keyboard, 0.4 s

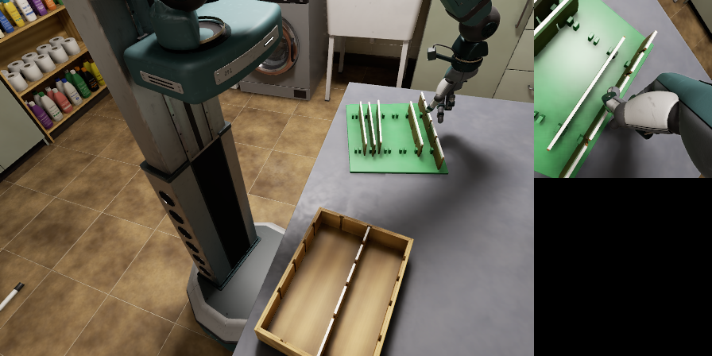R 407 585 709, -15 80 -58, 23 60 77, 0, tips 52 71 99, 21 54 126, 5 40 64. Base. Camera 671, -8 73 68, 99 11 0

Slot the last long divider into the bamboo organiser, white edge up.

> d1 f24
